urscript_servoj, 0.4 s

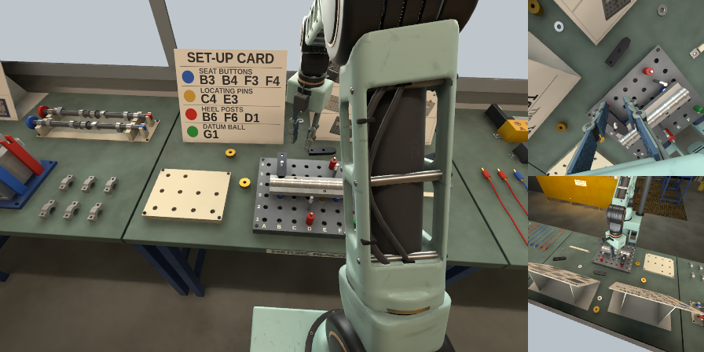R joints -19 30 -17 93 10 59 29, 543 63 131, -1 1 -100, -50 -87 0, 35. Torso joints 294. Base. Camera -4 139 625, 63 4 -77, 6 -100 0
servoj([-0.3338, 0.5194, -0.2925, 1.6251, 0.1760, 1.0282, 0.5043])
rq_move(191)
set_torso([0.294])
set_base([0.000, 0.000, 0.0000])

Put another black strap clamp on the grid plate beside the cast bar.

servoj([-0.2870, 0.6092, -0.3556, 1.4994, 0.2328, 1.0748, 0.6926])
rq_move(182)
